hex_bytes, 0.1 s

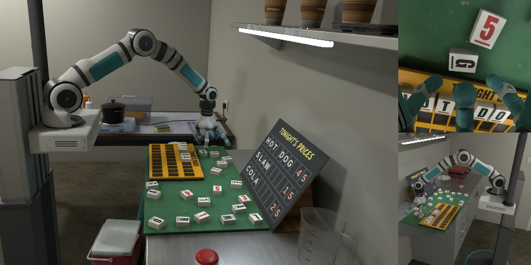R 57 583 1544, -1 100 0, -51 0 -86, 102, tips 0 -119 127, 111 -36 129, 22 30 147, 13 -17 93, -35 -12 146. Base. Camera 653, 2 32 95, 100 -5 0

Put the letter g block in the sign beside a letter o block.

8057F282080680E85A5AB800800800800800800800800800800800800800800800800800800
